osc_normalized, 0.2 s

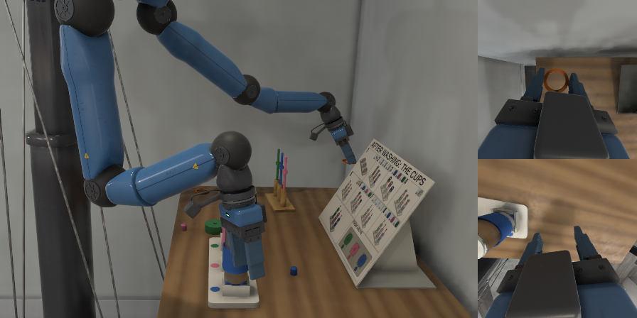R 445 -329 143, 19 -6 -98, 55 -82 16, 64. L 678 576 135, 48 2 -88, 4 -100 0, 50. Base. Camera 558 -1164 586, -16 95 -27, 98 17 3

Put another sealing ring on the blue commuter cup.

[0.001, 0.000, 0.118, 0.000, 0.000, 0.000, -0.37, -0.001, -0.003, 0.116, 0.000, 0.000, 0.000, 0.16, 0.000, 0.000, 0.000]
